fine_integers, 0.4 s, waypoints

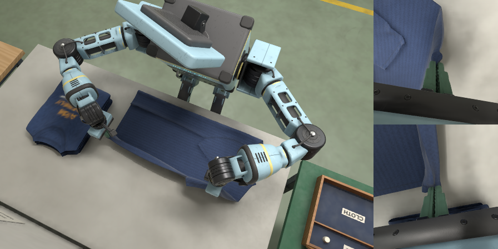R 486 -262 880, 0 2 -100, 100 0 0, 2. L 523 260 972, 1 1 -100, 100 -1 1, 3. Base. Camera 753 245 1980, -38 -17 -91, -41 91 0
48565,-26246,87994,-22196,-22089,-242,175,52277,26032,97221,-22300,-22105,-141,304,0,0,0

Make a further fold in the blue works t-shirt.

47099,-26284,88148,-22171,-22101,-219,54,48571,26059,97647,-22278,-22088,-88,88,2,0,0
